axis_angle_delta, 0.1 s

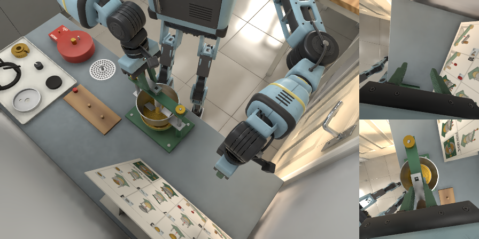R 448 9 242, 10 24 -97, 93 -36 1, 23. L 593 307 153, 0 0 -100, 93 -36 0, 60. Base. Camera 832 217 884, -42 -11 -90, -32 95 3

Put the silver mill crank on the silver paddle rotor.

right position: 0.0 0.0 -0.6; gripper: 0.0
left position: 0.0 0.0 0.0
